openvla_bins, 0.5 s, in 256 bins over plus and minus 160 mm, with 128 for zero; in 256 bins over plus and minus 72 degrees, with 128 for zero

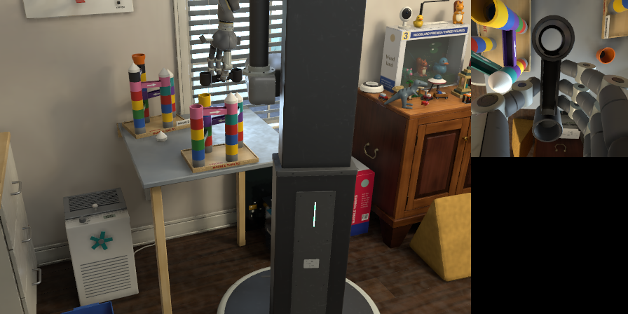R -56 -326 1934, -10 91 39, -36 -40 84, 23, tips 0 -24 175, 30 23 178, 0 23 178, -30 23 178. Base. Camera 1526, -1 -91 -42

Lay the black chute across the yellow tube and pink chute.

94 142 37 127 69 100 13 128 129 128 128 128 128 128 127 128 128 128 128 128 128 128
